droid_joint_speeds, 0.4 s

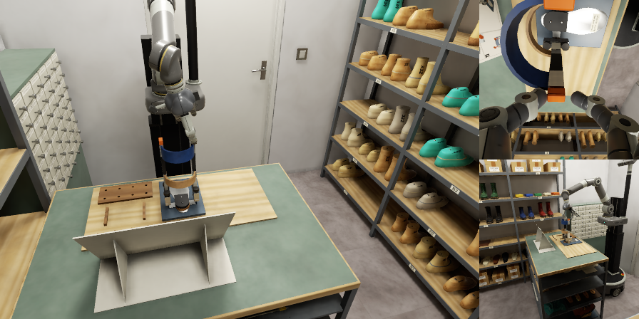R joints -1 26 -5 87 -7 83 147, 633 45 336, -3 25 -97, -100 1 3, 33, tips 0 -29 176, 30 125 157, 0 27 178, -30 125 157. Torso joints 863. Base. Camera 1594 -71 858, -80 25 -55, 27 96 4

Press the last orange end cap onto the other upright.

[0.00, 0.02, 0.00, -0.02, 0.00, 0.01, 0.00, 0.78, 0.000, 0.000, 0.000, 0.000, 0.000, 0.000, 0.000, 0.000, 0.000, 0.000, 0.000, 0.000, 0.000, 0.000, 0.000, 0.000]
